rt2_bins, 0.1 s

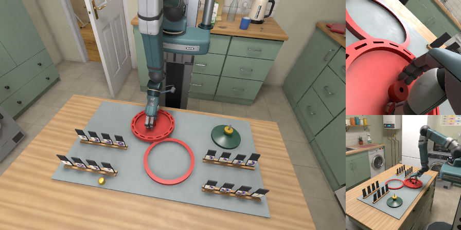R 454 -26 836, 5 1 -100, 99 -12 5, 48, tips 15 16 124, 21 78 125, 4 78 125. Base. Camera 1002 129 1479, -69 -7 -72, -15 99 5

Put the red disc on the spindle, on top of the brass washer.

0 128 128 128 128 128 128 158 128 128 128 128 128 128 128 128 128 128 128 128
